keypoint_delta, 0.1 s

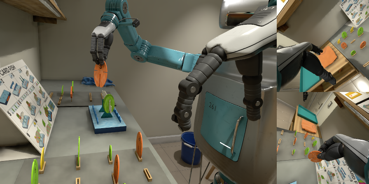R -119 73 599, -2 100 -6, -36 -7 -93, 0, tips 16 40 125, 24 55 125, 6 53 126. L 116 81 213, 0 100 0, 96 0 29, 96, tips 15 12 123, 21 -106 124, 4 -106 125. Base. Camera 399, 3 28 96, 100 -9 0

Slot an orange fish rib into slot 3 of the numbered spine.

R499500540500501502506501500t501505499i500498499m500497498 L500500500500500500500500500 B500500500
